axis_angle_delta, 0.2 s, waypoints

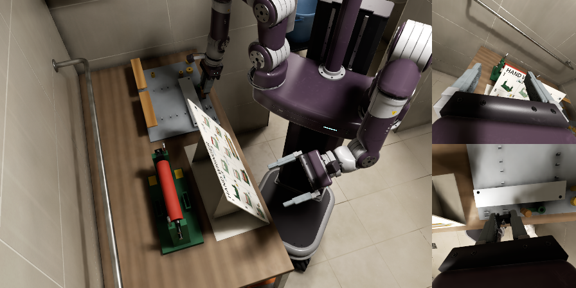R 33 -453 140, 20 -20 -96, -64 -77 3, 30. L 445 15 344, 63 -71 -32, -63 -70 34, 94. Base. Camera 942 119 1170, -52 -31 -80, -47 88 -3

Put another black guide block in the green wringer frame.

right position: 1.5 -0.6 4.2; rotation: -0.13 0.00 0.99 8.6; gripper: 2.4
left position: 0.0 0.0 0.0
base: 0.0 0.0 0.0
